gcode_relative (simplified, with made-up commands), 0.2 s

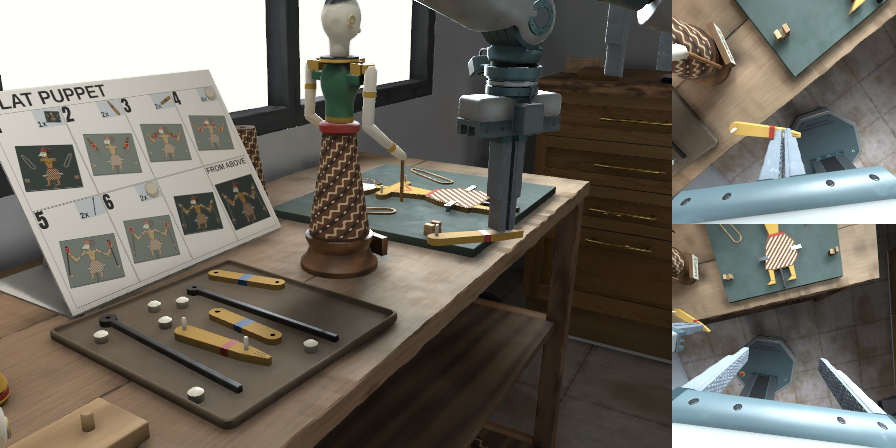R 417 -112 286, 0 0 -100, 0 -100 0, 128. L 415 178 97, 0 0 -100, -17 -99 0, 4. Base. Camera -138 852 365, 77 -56 -31, -59 -81 0

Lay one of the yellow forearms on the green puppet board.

T1 G91 G1 X-0.4 Y0.0 Z0.2
T2 G91 G1 X0.0 Y0.0 Z0.0 A0.0 B0.0 C0.0 S0.4
M100 (base) 16.4 -52.6 1.5
